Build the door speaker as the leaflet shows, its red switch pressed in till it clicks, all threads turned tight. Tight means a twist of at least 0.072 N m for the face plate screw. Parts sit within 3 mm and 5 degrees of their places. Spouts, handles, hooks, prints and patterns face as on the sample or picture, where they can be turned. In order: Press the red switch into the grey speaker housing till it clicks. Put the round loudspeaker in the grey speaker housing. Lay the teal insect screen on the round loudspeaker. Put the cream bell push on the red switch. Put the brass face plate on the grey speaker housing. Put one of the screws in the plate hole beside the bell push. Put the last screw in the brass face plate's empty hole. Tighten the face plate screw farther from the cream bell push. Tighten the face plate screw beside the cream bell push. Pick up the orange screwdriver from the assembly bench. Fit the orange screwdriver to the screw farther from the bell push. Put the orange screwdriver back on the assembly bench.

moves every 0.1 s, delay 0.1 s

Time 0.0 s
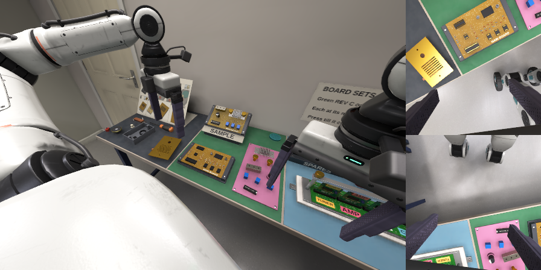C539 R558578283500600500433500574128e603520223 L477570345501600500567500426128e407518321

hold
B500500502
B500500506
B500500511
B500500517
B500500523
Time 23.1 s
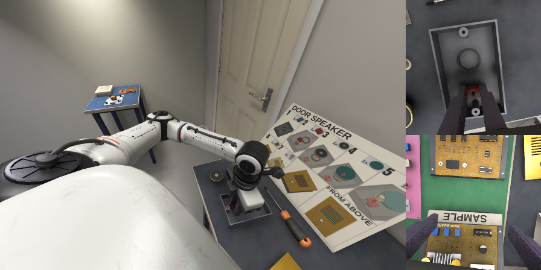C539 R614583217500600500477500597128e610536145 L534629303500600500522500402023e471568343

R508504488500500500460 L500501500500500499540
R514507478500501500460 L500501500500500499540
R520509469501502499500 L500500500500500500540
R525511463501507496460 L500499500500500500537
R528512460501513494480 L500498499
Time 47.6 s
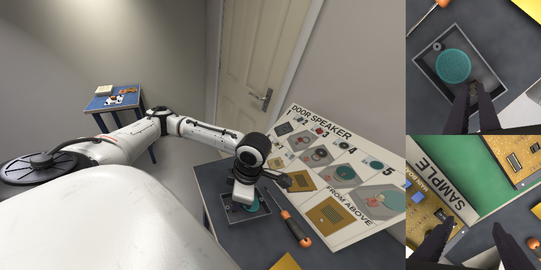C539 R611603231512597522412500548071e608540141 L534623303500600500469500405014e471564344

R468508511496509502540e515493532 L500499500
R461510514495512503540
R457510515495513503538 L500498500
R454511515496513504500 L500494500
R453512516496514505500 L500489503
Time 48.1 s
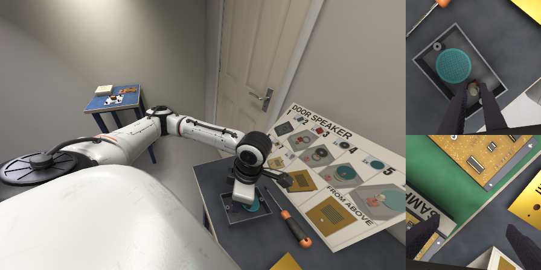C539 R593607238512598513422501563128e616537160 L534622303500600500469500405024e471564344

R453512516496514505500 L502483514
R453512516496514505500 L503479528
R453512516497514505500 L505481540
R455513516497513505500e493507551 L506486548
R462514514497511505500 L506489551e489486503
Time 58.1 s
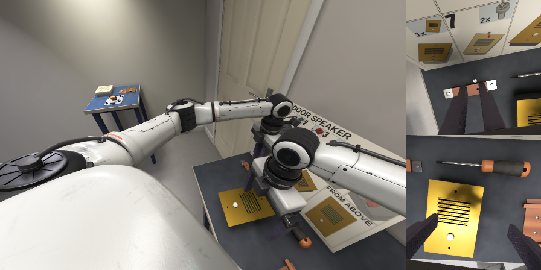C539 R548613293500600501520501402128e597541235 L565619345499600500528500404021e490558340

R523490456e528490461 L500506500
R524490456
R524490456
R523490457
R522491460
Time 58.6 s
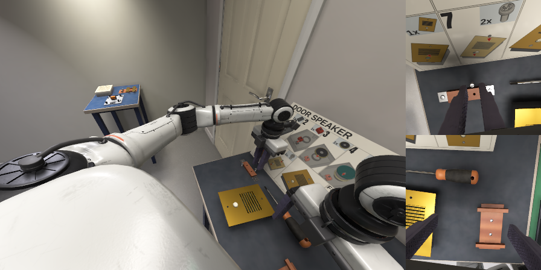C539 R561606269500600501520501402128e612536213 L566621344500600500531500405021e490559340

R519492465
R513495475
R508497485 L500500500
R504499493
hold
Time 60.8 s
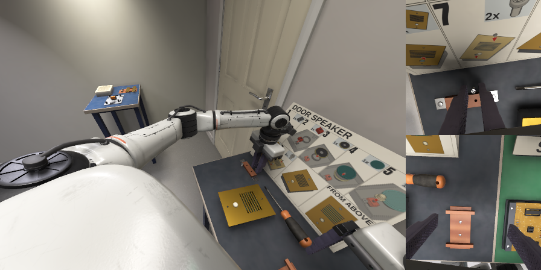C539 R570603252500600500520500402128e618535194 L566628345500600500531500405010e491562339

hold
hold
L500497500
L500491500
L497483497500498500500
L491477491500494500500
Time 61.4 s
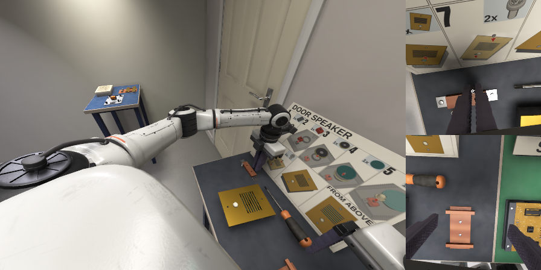C539 R570603252500600500520500402128e618535194 L566626345500600500531500405008e490562339

L483476481499489500500e484490508
L474478471499484501500e478494508
L468480465500482501500
L466482462499481501500
L466484461499481501500
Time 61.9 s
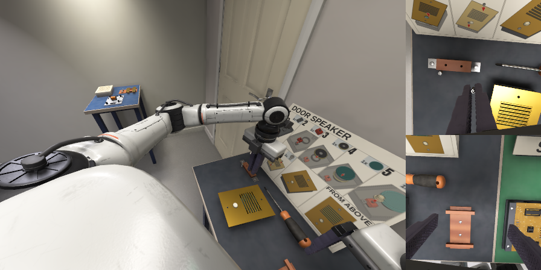C539 R570604252500600500520500402128e618536194 L553614331501600501554500416008e481560343

L466487460499481501500e481490506
L465491459499481501500e482488506
L464495460499481501500e483495504
L466501463499482501500e486494503
L470508468499484501500e489495502
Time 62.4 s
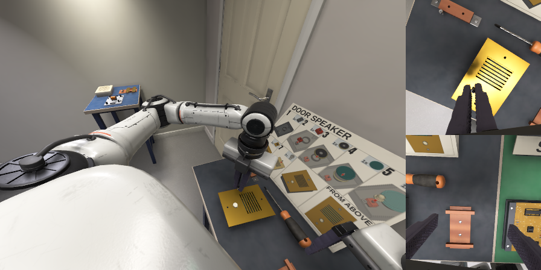C539 R570603252500600500520500402128e618536194 L534609310501600501580500440008e470557346

L479512477499488501500
L489514488499493501500
L497511496499487500500
L500505499499472500500
L500501500500461500500
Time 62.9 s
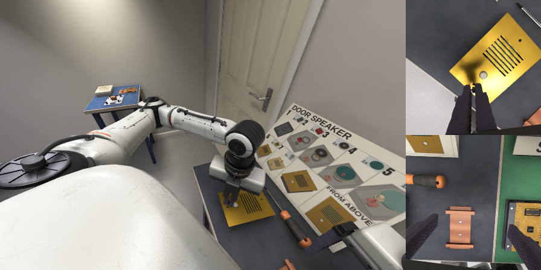C539 R570603252500600500520500402128e618536194 L526614302500600500593500464008e467557346

L500500500500457500500
L500500500500457500500
L500500500500457500500
L500500500500466500500
L500500500500484500500
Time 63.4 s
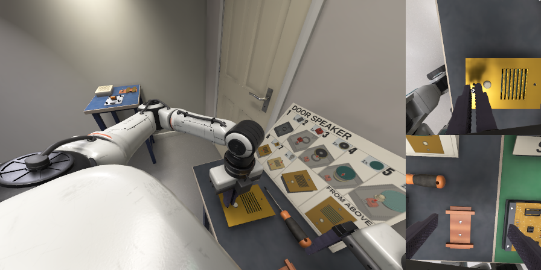C539 R570603252500600500520500402128e618536194 L526614302500600499591500541008e466560346

hold
hold
L500500500500500500500
L500502500
L501505500
L501506500
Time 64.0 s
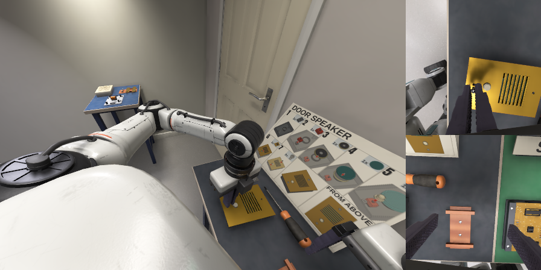C539 R570603252500600500520500402128e618536194 L526615302500600500588500548008e466560346

L500506499e500499500
L500506500
L500505500
L500505500
L500505500
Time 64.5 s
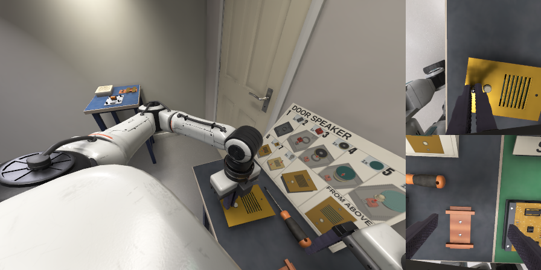C539 R570603252500600500520500402128e618536194 L527618302500600499588500548008e466561346

L500504500
L500502500
L500503500
L500504500
L500500500
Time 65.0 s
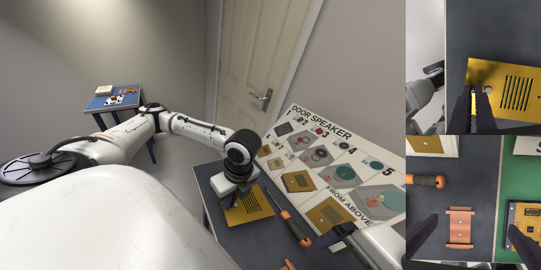C539 R570603252500600500520500402128e618536194 L527620302500600499588500548008e466562345

hold
hold
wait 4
L500497500
L500494500
L500490500
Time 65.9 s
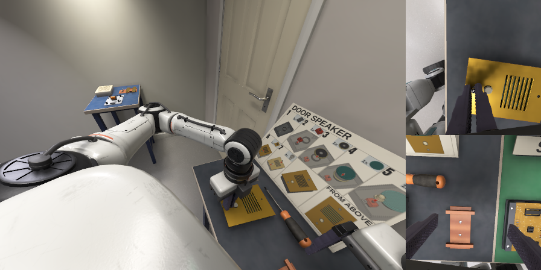C539 R570603252500600500520500402128e618536194 L527619302500600499588500548008e466562345

L500489500
L500490500
L500492500
hold
hold
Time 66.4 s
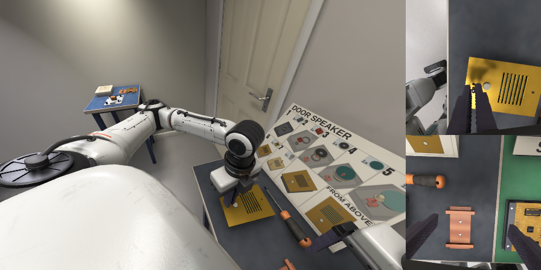C539 R570603252500600500520500402128e618536194 L527614302500600499588500548008e466559346

hold
L500501500
L500504500
L500506500
L500506500
L500505500
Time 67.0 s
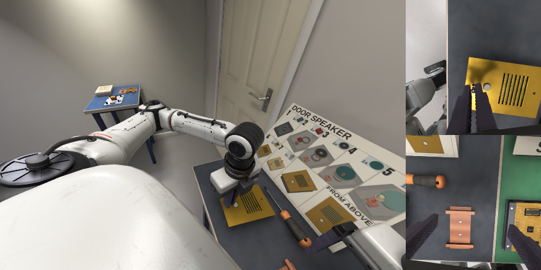C539 R570603252500600500520500402128e618536194 L527616302500600500588500548008e466560346

L500506500
L500506500
L500505500
L500504500
L500504500
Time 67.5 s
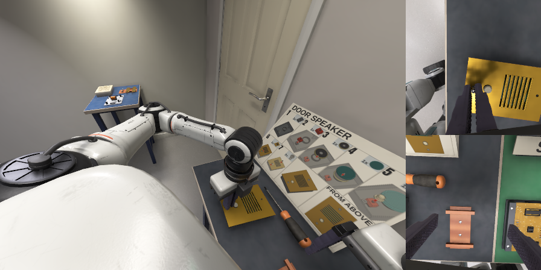C539 R570603252500600500520500402128e618536194 L527619302500600499588500548008e466561345

L500503500
L500503500501500500500
L500504500
L500505500
L500505500
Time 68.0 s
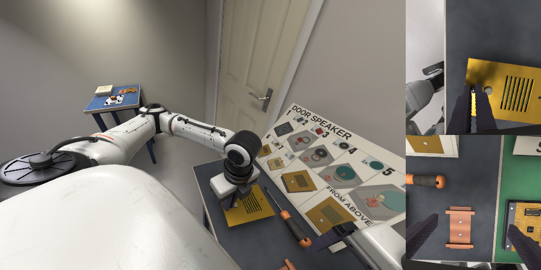C539 R570603252500600500520500402128e618536194 L527621302500600500588500548008e466562345

L500503500
hold
hold
L501501500500523500500
L501501500500546500500
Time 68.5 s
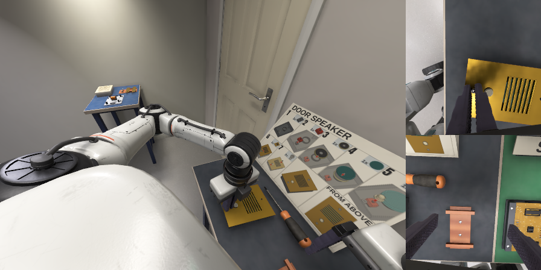C539 R570603252500600500520500402128e618536194 L527622302500600500590500544008e466563345

L500500500499554500500
L500500500499555500500e499492502
L500500500500555500500
L500500500500555500500
L500500500500555500500
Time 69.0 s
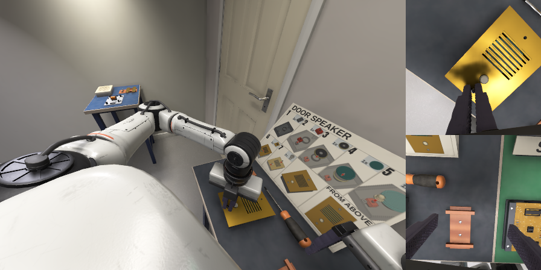C539 R570603252500600500520500402128e618536194 L527622302500600500585500447008e466560346

L500500500500555500500
L500500500500555500500e502493501
L500500500500555500500
L500500500500555500500
L500500500500556500500
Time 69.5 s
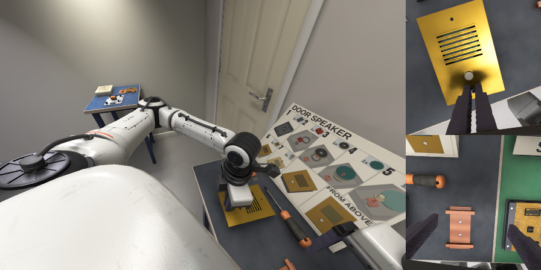C539 R570603252500600500520500402128e618536194 L527622302500600500497500400008e466557346

L500500500500556500500
L500500500500555500500e501494501
L500500501500555500500
L500500501500555499500
L500500501500555499500
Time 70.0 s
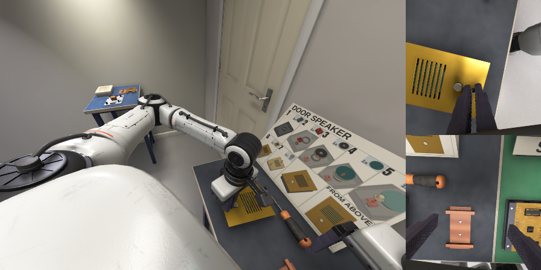C539 R570603252500600500520500402128e618536194 L527622302500600500412500452008e467555347

L500500501500555500500e501493501
L500500501500555500500
L500500501500555500500
L501500501500555500500
L501500501500555499500
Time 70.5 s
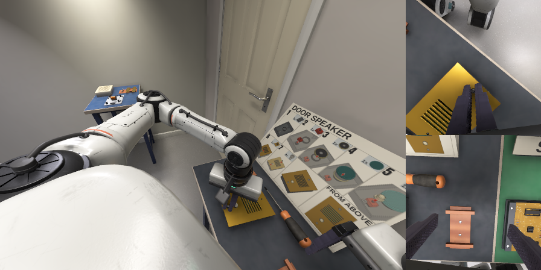C539 R570603252500600500520500402128e618536194 L527622302500600500409500542008e467552347

L501500501500555499500
L501500501500552500500e501493501
L501500500500533500500
hold
hold
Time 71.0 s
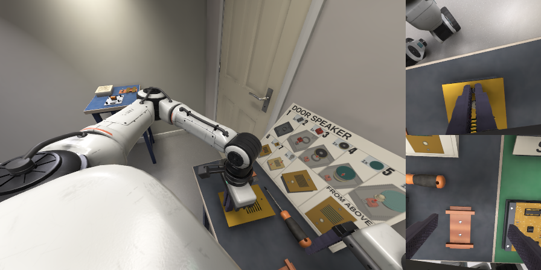C539 R570603252500600500520500402128e618536194 L527622302500600500478500597008e467550347

hold
L501500500500500499510
L501500500500500499504
L501498500
L501493500500500500500
L501489500
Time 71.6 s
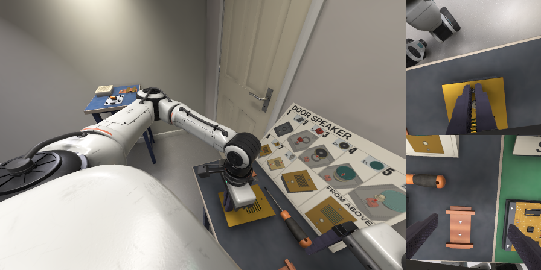C539 R570603252500600500520500402128e618536194 L527622302500600500478500598009e467550347

L499490500
L499493500
hold
hold
L500500500
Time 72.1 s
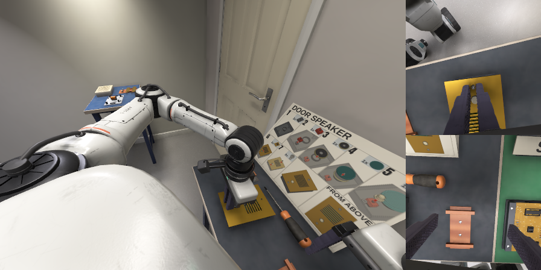C539 R570603252500600500520500402128e618536194 L527618302500600500478500598012e467548347

hold
L501499503500500500511
L503498509
L506496518500497500500
L510494528500490500500
L513494535500485500500
L516495538500482500500
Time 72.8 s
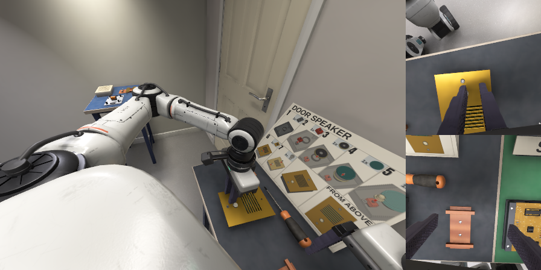C539 R570603252500600500520500402128e618536194 L529616309500600500471500596023e465547348

L518496539500481500500
L520498539501481500500
L521500539501482500500
L522502539501482500500e513499499
L522504539501481499500e514497499
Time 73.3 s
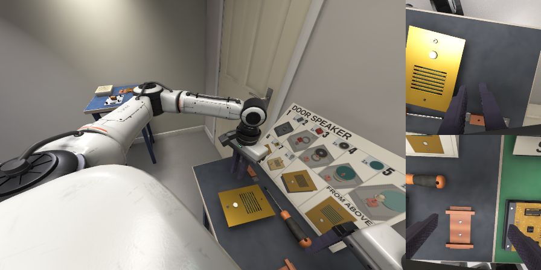C539 R570603252500600500520500402128e618536194 L540614330499600499440500580023e467547348

L522506539501481499500
L520508535501483500500
L518510530501485500500
L513512521501489499500
L507513511
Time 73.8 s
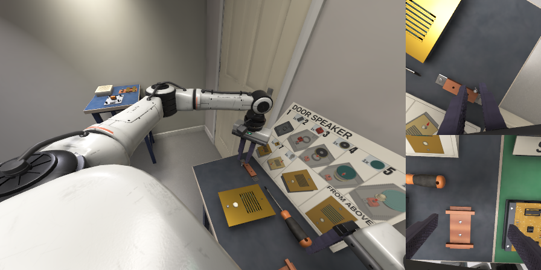C539 R570603252500600500520500402128e618535194 L550616348499600499419500559023e476547346

L502511504
hold
hold
hold
L500504500
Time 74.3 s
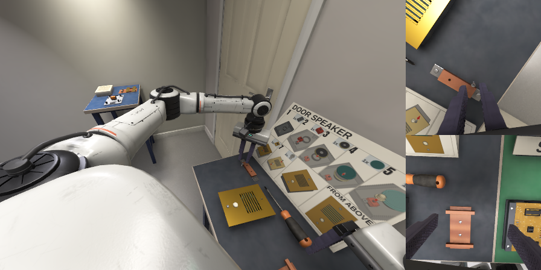C539 R570603252500600500520500402128e618535194 L553621353500600500415500553023e478549346

L500508499
L499512499
L499513499
L499511499
L500508500
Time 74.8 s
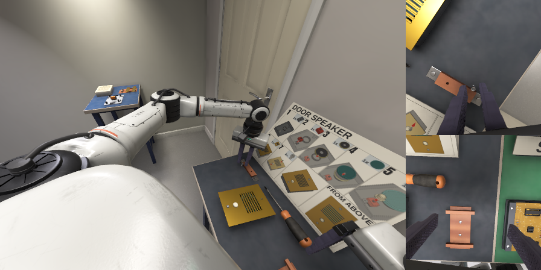C539 R570603252500600500520500402128e618535194 L552626352500600500415500553023e478551346

hold
L500502500
hold
hold
L500500500500500500477
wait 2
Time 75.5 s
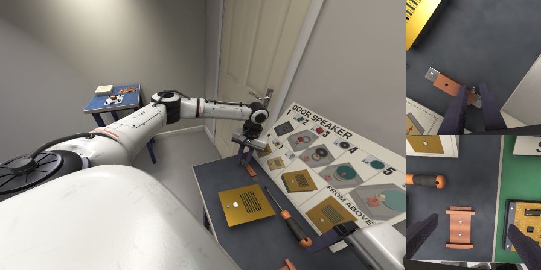C539 R570603252500600500520500402128e618535194 L553628352500600500415500553023e478552345

hold
hold
hold
L500499500
L500493500
L500487499500499500500
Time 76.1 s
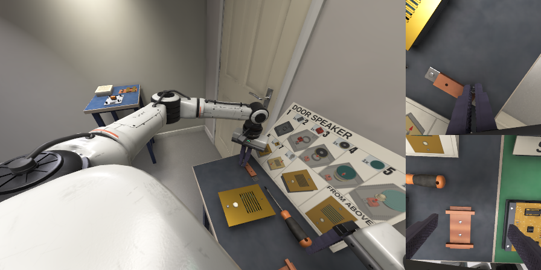C539 R570603252500600500520500402128e618535194 L552628352500600500415500553008e478552345

L501481494500496500500
L502477487500491500500
L503476477500486501500e504488500
L504477468500483501500e506488499
L505480463500482500500e507491499
